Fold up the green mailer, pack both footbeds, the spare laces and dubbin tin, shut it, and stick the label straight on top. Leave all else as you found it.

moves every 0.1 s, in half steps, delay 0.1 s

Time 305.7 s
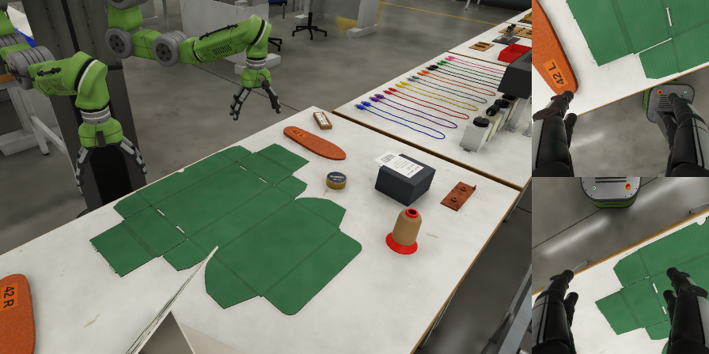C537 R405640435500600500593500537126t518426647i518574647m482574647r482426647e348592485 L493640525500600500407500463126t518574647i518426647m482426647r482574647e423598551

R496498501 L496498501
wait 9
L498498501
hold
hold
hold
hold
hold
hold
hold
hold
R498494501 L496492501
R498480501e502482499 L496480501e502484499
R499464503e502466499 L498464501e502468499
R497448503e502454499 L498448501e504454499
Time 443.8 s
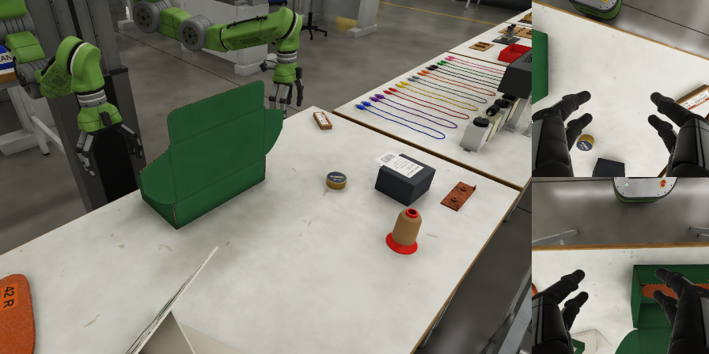C537 R407635439513598487570500572099t518442647i518557647m482557647r482442647e346604493 L520633518506600496549500587084t519550647i518450647m482450647r482551647e447587552

B534504500
B523503500
hold
hold
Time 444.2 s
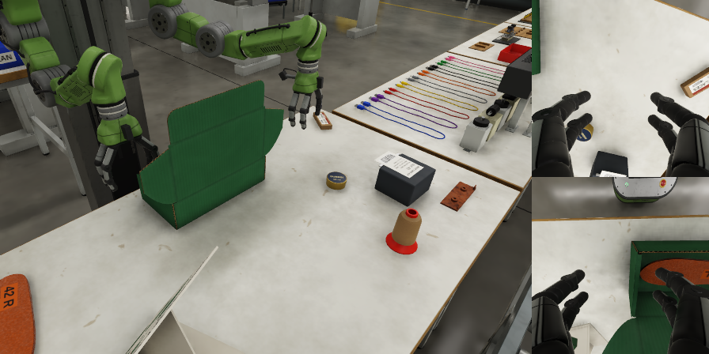C537 R421636429512599488569500572099t518442647i518557647m482557647r482442647e357604485 L533636508505600497549500587084t519550647i518450647m482450647r482551647e458587544

hold
hold
hold
hold
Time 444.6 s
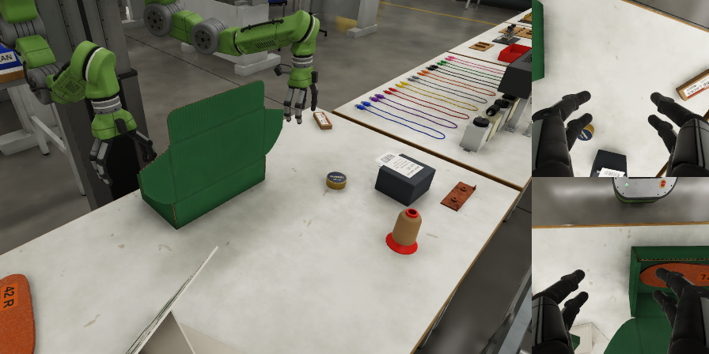C537 R417635432513598487569500572099t518442647i518557647m482557647r482442647e357604486 L529633511506600496549500587084t519550647i518450647m482450647r482551647e458587544

hold
hold
hold
hold
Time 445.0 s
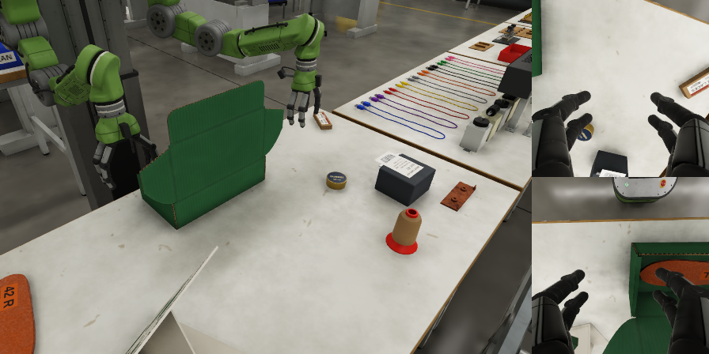C537 R419636430512599488569500572099t518442647i518557647m482557647r482442647e357604485 L531635509505600497549500587084t519550647i518450647m482450647r482551647e459587544

R463498472500504500500
R434500438500508500500
R419502422502510499500
R421500423501510502500
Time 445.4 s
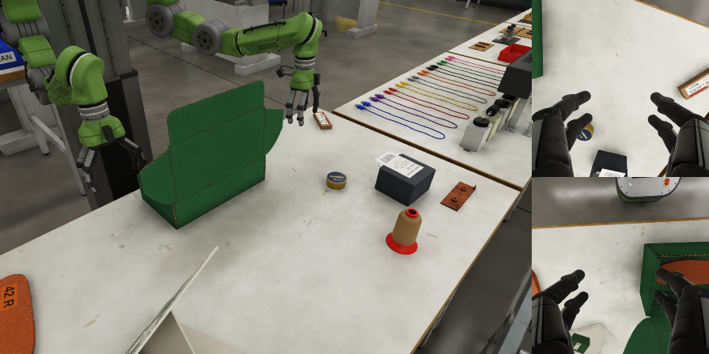C537 R410635423512598487572500570099t518442647i518558647m482557647r482442647e356604485 L531634510505600496549500587084t519550647i518450647m482450647r482551647e458587544

R434498423501510502500
R455498422498510501500
R497498423498508501500
R535498423499508503500
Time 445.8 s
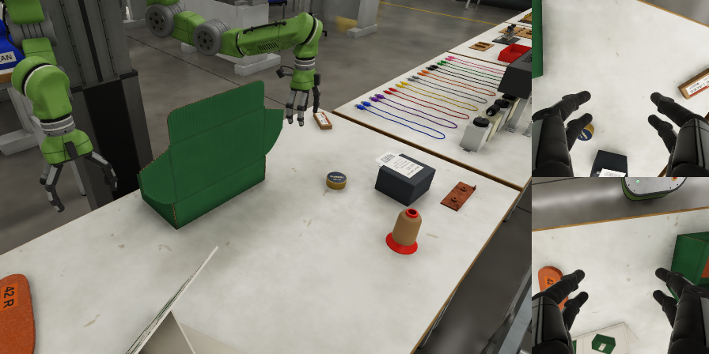C537 R399636407511599488576499564099t518442647i518558647m482557647r482442647e357603479 L531634510506600496549500587084t519550647i518450647m482450647r482551647e458587544

R551498421501510502500
R542498424500510500500
R498498437497510499500
R449496450497508499500
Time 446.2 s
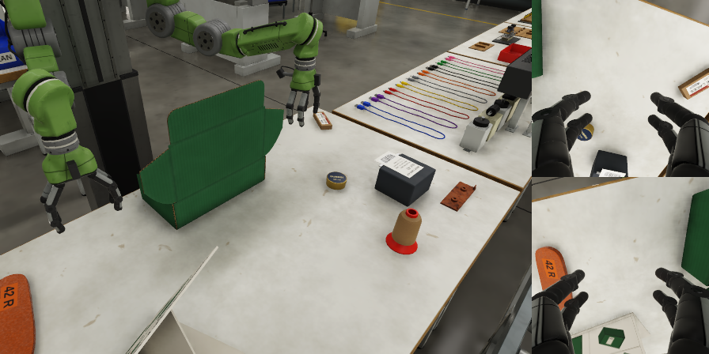C537 R408636392509599488580499560099t518442647i518558647m482557647r482442647e366600464 L531635510505600497549500587084t519550647i518450647m482450647r482551647e458587544

R414496458497510499500
R399496458498510501500
R399500456500508500500
R407502451500508500500
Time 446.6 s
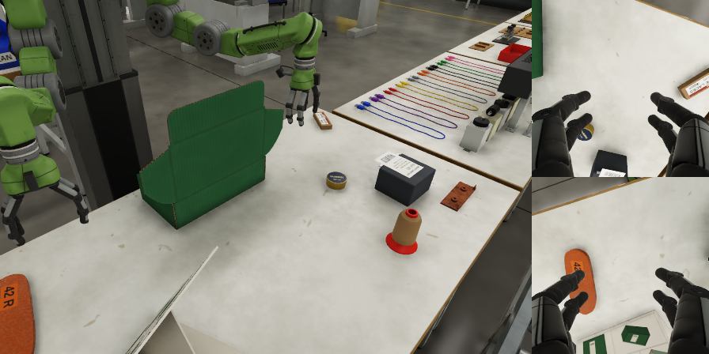C537 R391635382509599487584500554099t518442647i518558647m482557647r482442647e362600460 L530634510506600496549500587084t519550647i518450647m482450647r482551647e458587544

R427506436501510502500
R447510419499510503500
R466512406498510501500
R479512406498508501500
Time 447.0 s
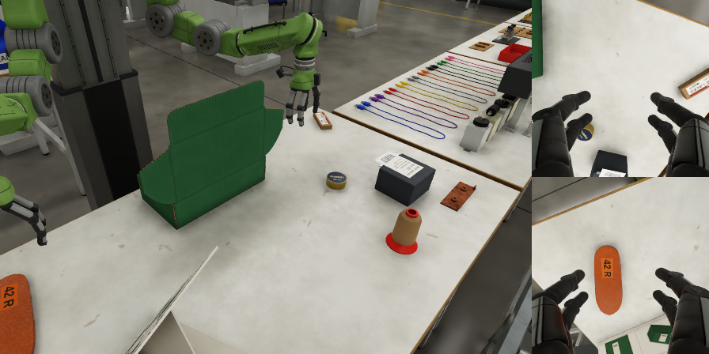C537 R377637367508599487587499549099t518442647i518558647m482557647r482442647e359597450 L531634510505600496549500587084t519550647i518450647m482450647r482551647e458587544

R489506438
R496500476 L499498503
hold
hold
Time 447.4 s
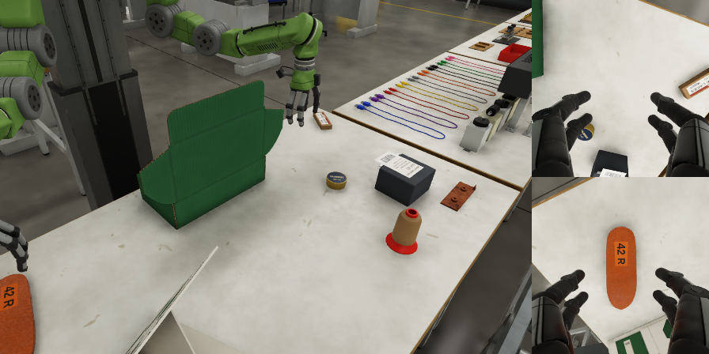C537 R375639356507599487589500546099t518442647i518558647m482557647r482442647e359593439 L531634509506600497549500587084t519550647i518450647m482450647r482551647e458587544

hold
hold
R503500501
R504500501
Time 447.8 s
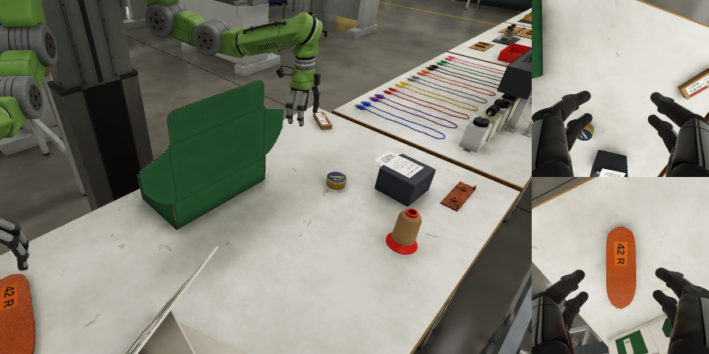C537 R375639357507599486589500546099t518442647i518558647m482557647r482442647e359593440 L531634510506600496549500587084t519550647i518450647m482450647r482551647e458587544

hold
hold
hold
R510522480500502500500
R523548456
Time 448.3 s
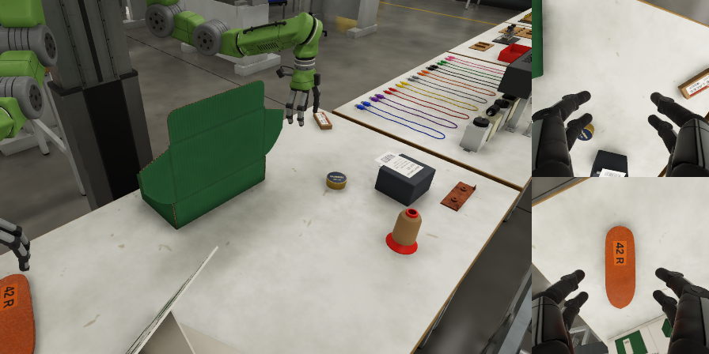C537 R376639356507599486589500546099t518442647i518558647m482557647r482442647e359593440 L531634510506600497549500587084t519550647i518450647m482450647r482551647e458587544

R528562446500502500500
R526562451497504499500
R518558466
R511552482
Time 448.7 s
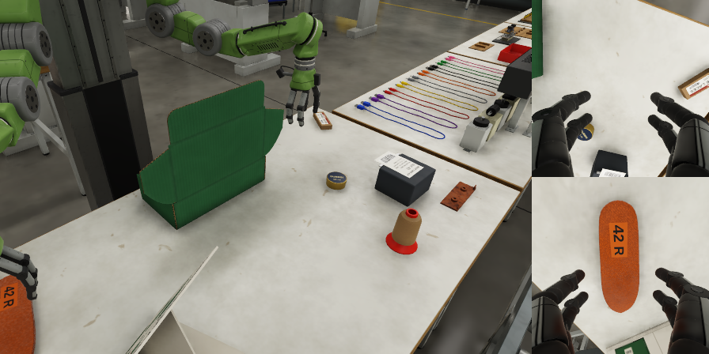C537 R381650347507599487589500545099t518442647i518558647m482557647r482442647e362590431 L531634510506600497549500587084t519550647i518450647m482450647r482551647e458587544

R502548495
R500544500
R499528503
R501510502
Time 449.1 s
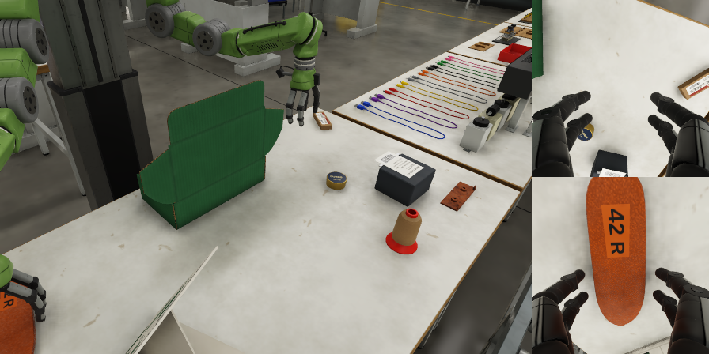C537 R382661344507599486590500544099t518442647i518558647m482557647r482442647e363589428 L531634510506600496549500587084t519550647i518450647m482450647r482551647e458587544

hold
hold
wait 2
R497498503
R497498503
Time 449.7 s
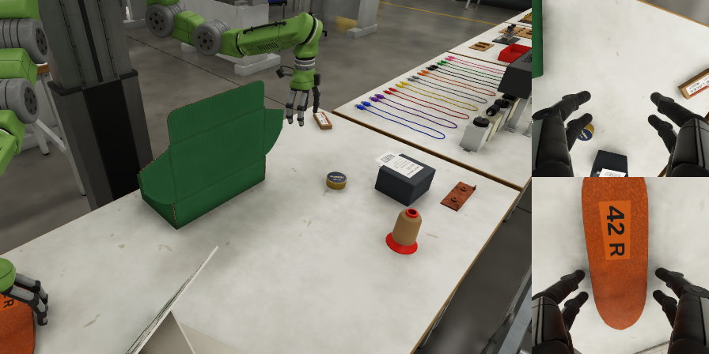C537 R382662344507599486590500544099t518442647i518558647m482557647r482442647e363590429 L531634510506600497549500587084t519550647i518450647m482450647r482551647e458587544

hold
hold
Rt500509500i500494500m500496500r500505500
Rt500514500i500489500m500490500r500510500
Rt500513500i500488500m500489500r500511500
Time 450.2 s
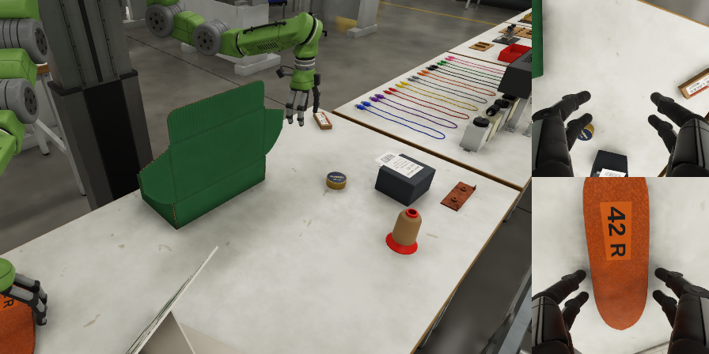C537 R382662344507599486590500544092t518447647i518555647m482556647r482444647e363590429 L531634510506600497549500587084t519550647i518450647m482450647r482551647e458587544

Rt500506500i500488500m500489500r500511500
Rt500502500i500488500m500489500r500511500
Rt500490500i500501500m500502500r500511500
Rt500499500i500493500m500495500r500506500
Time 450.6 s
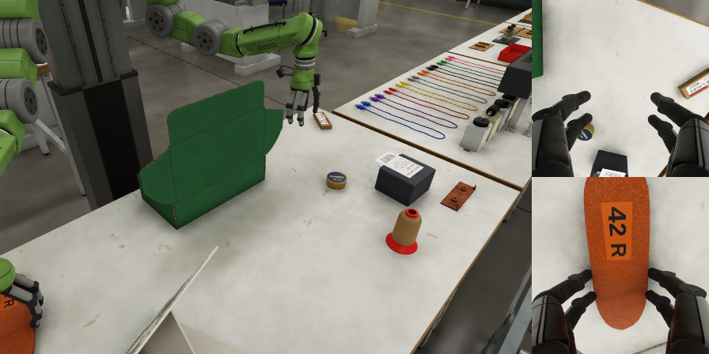C537 R382662344507599485590500544076t518453647i518545647m482545647r482456647e363590429 L531634510506600497549500587084t519550647i518450647m482450647r482551647e458587544

Rt500507500i500483498m500485498r500515498
Rt500517499i500473496m500475496r500522496
Rm500479497
hold
R497500503
R498478505
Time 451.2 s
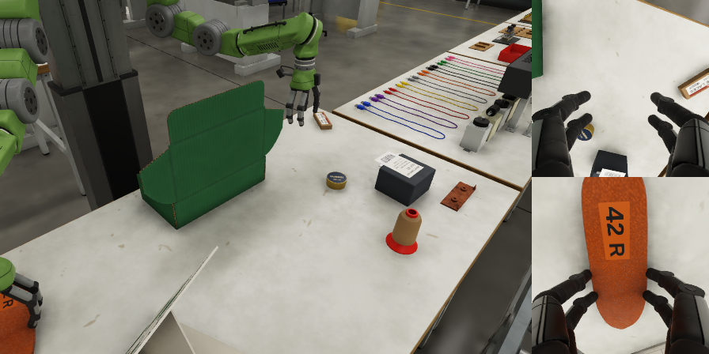C537 R382662344507599485590500544074t518453647i518543647m482541647r482458647e363590429 L531634510506600496549500587084t519550647i518450647m482450647r482551647e458587544

R496442506
R498408505
R496398508
R499402515
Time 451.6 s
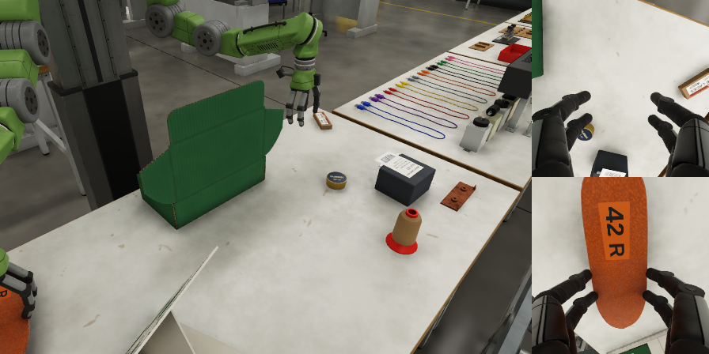C537 R382653345507599485590500544074t518453647i518543647m482541647r482458647e362590430 L531634510506600497549500587084t519550647i518450647m482450647r482551647e458587544

R502412525503504501500
R512436547503510501500
R525464580503520501500
R530488595502524499500
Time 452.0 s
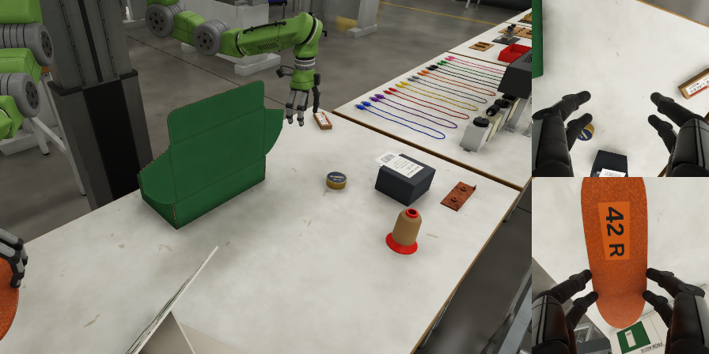C537 R382636350506599485591500541074t518453647i518543647m482541647r482458647e363589434 L531634510506600497549500587084t519550647i518450647m482450647r482551647e458587544

R526494584502522499500
R521496569504518501500
R520498559504516501500e505506540 Le502502499
R517500557502516499500
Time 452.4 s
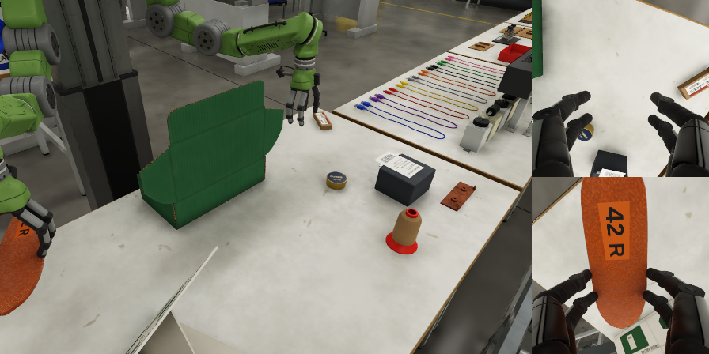C537 R387634367504599485596500527074t518453647i518543647m482541647r482458647e364596447 L531634510506600496549500587084t519550647i518450647m482450647r482551647e458587544

R518500559502516499500
R516500560503516501500
R518496559503514501500
R518498559502514499500
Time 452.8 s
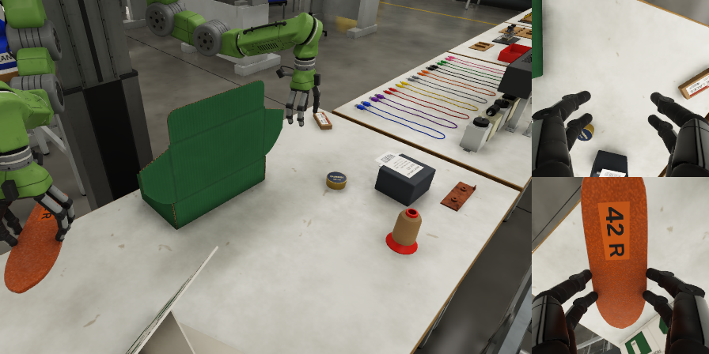C537 R391635378502599485599500516074t518453647i518543647m482541647r482458647e364598456 L531634510505600497549500587084t519550647i518450647m482450647r482551647e458587544

R518500559502516499500
R518498559502516499500
R518498559502516499500
R525498568502518499500
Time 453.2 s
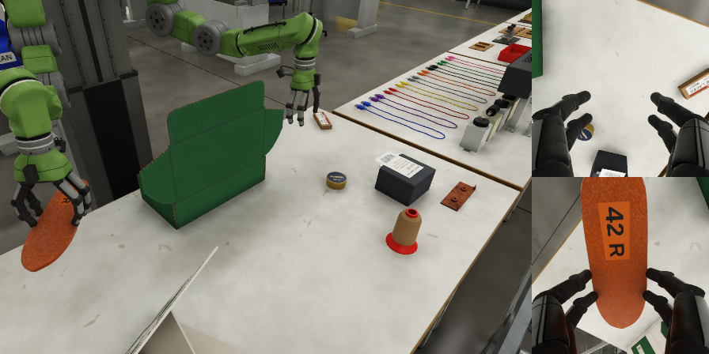C537 R395634390501599486600500505074t518453647i518543647m482541647r482458647e363601464 L531634510505600497549500587084t519550647i518450647m482450647r482551647e458587544

R538500586504524501500
R547500588503524501500
R547500569502522499500
R546500548502518499500
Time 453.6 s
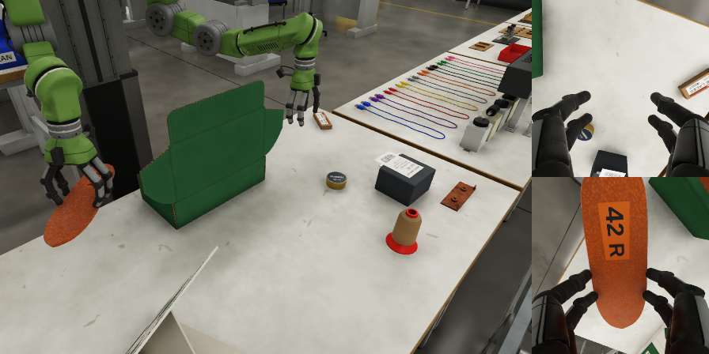C537 R402634406498599486599500490074t518453647i518543647m482541647r482458647e363603473 L531634510506600497549500587084t519550647i518450647m482450647r482551647e458587544

R543500540502516499500
R545500538500516500500
R543498540500516500500
R544498542502514499500
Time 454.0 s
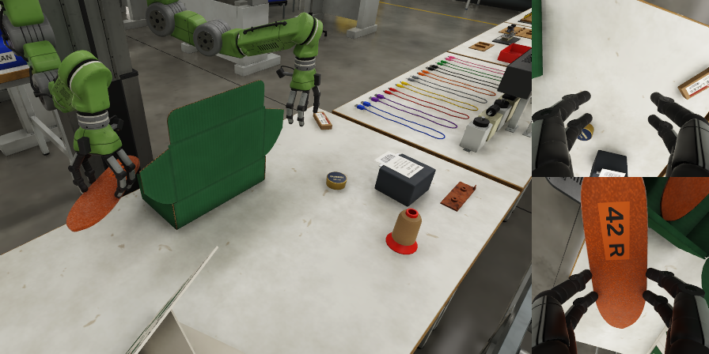C537 R411635415497599487597500478074t518453647i518543647m482541647r482458647e365603476 L531634510505600497549500587084t519550647i518450647m482450647r482551647e459587544

R544498542502514499500
R544498542500516500500
R543498540500516500500
R543500540500516500500
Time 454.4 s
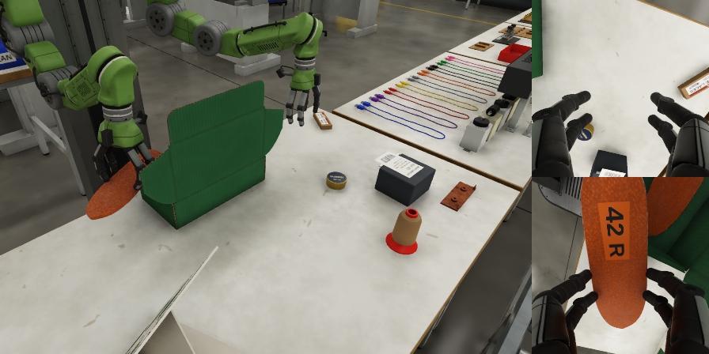C537 R420634424495599487594501467074t518453647i518543647m482541647r482458647e368602477 L531634510506600496549500587084t519550647i518450647m482450647r482551647e458587544

R543500540500516500500
R543498540499514498500
R543498540499514498500
R543498540499516498500
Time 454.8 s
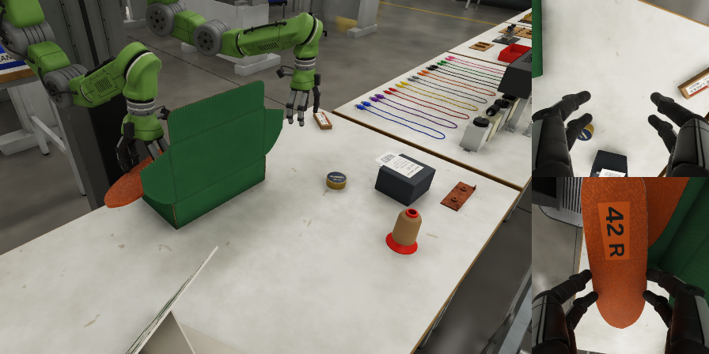C537 R429635432493599487590501456074t518453647i518543647m482541647r482458647e373601477 L531634510506600497549500587084t519550647i518450647m482450647r482551647e458587544

R543498540500516500500
R543498540500516500500
R544498542500514500500
R543498540499514498500
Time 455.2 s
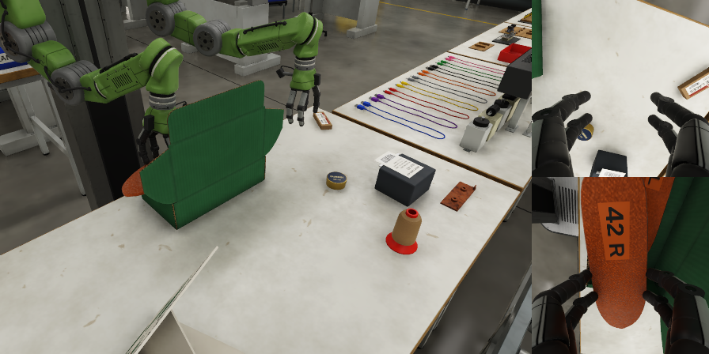C537 R439635440491599488584501446074t518453647i518543647m482541647r482458647e378599478 L531634510506600496549500587084t519550647i518450647m482450647r482551647e458587544

R543498540499516498500
R541498541499516498500
R543496540499516498500
R543498540500516500500
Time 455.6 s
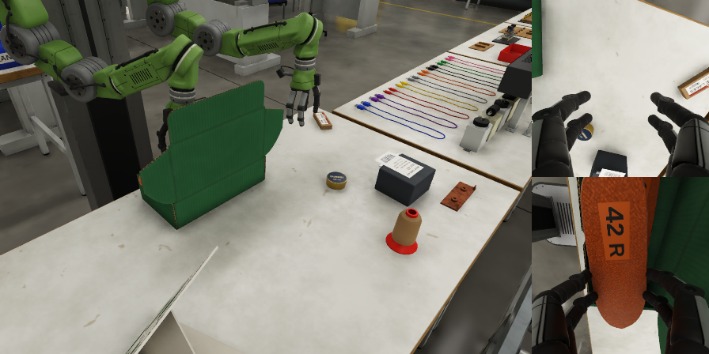C537 R448635449490599488578500437074t518453647i518543647m482541647r482458647e385597479 L531634510506600496549500587084t519550647i518450647m482450647r482551647e458587544

R543498540500516500500
R532498531499512498500
R514498516
hold
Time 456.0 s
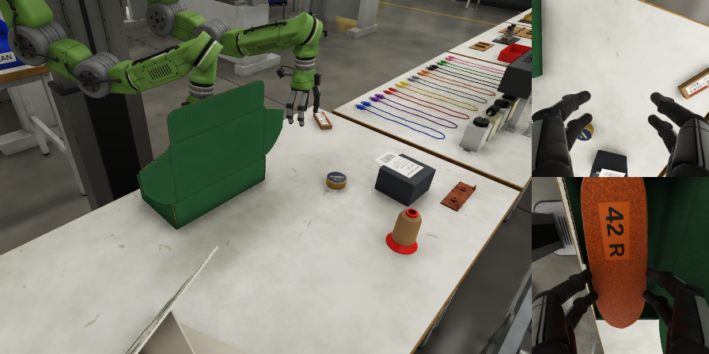C537 R457635457488599488571500429074t518453647i518543647m482541647r482458647e392595481 L531635510505600496549500587084t519550647i518450647m482450647r482551647e458587544

hold
hold
hold
R497498499
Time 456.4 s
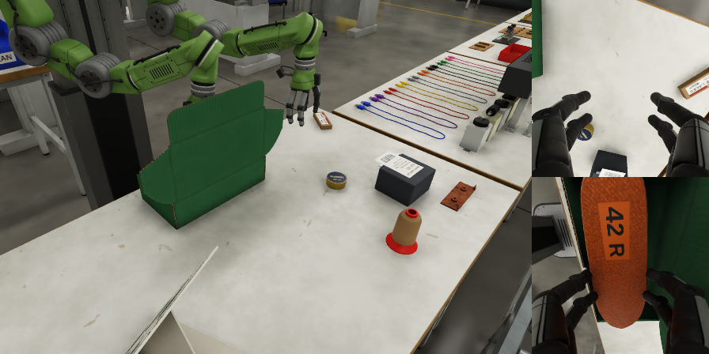C537 R457635457489599488570500429074t518453647i518543647m482541647r482458647e392595481 L531634510506600496549500587084t519550647i518450647m482450647r482551647e458587544

R497500497
hold
hold
hold
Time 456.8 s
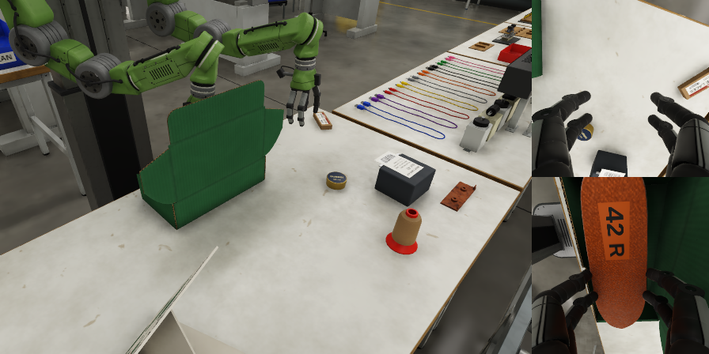C537 R457635457489599488570500429074t518453647i518543647m482541647r482458647e392595481 L531635510505600496549500587084t519550647i518450647m482450647r482551647e458587544

R506524492e509508495 Le502498499
R513552483
R511568483
R508566491
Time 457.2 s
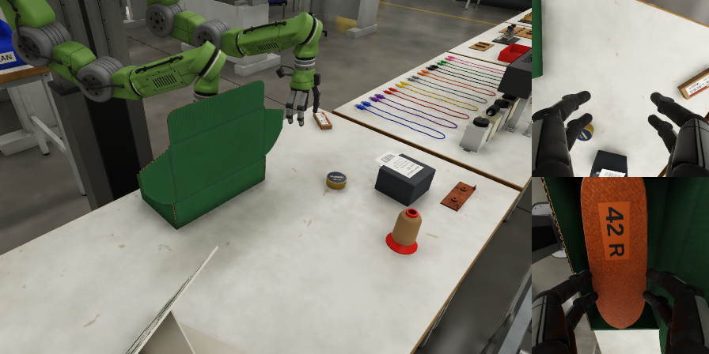C537 R459642455488599489570500429074t518453647i518543647m482541647r482458647e393597480 L531634510506600496549500587084t519550647i518450647m482450647r482551647e458587544

R501566497
R497560499
R496550501
R496538501
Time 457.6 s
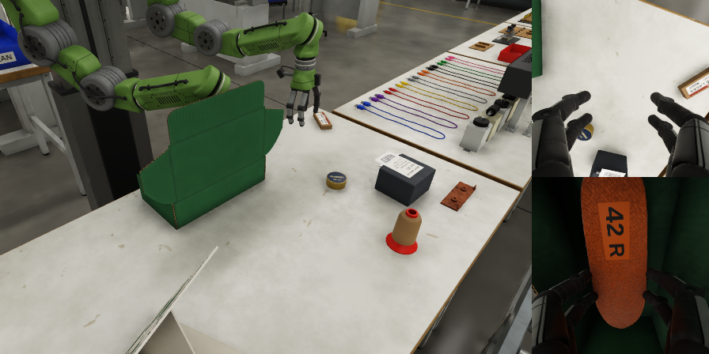C537 R460655454488599489570500429074t518453647i518543647m482541647r482458647e393603480 L531635510505600496549500587084t519550647i518450647m482450647r482551647e458587544

R496522501
hold
hold
Rt500509500i500483498m500485498r500517498
Rt500503500i500494500m500495500r500506500
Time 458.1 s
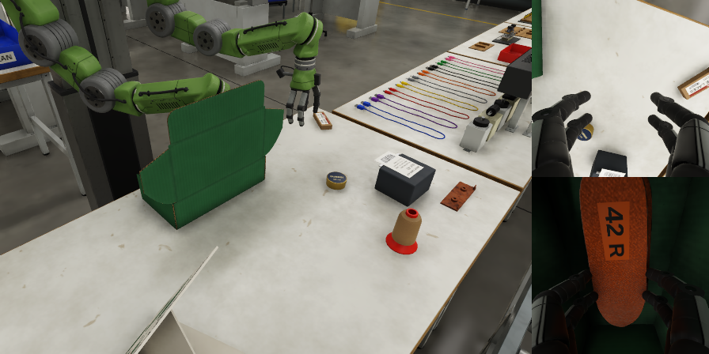C537 R460659454489599488570500429076t518452647i518544647m482541647r482458647e393605480 L531635510505600496549500587084t519550647i518450647m482450647r482551647e458587544

Rt500499500i500501500m500501500r500499500
Rt500499500i500501500m500502500r500498500
Rt500498500i500502500m500503500r500497500
Rt500498500i500502500m500503500r500496500
Rt500495500i500507500m500508500r500491500
Rt500494500i500507500m500510500r500488500
Rt500497500i500506500
Rt500500499r500497500
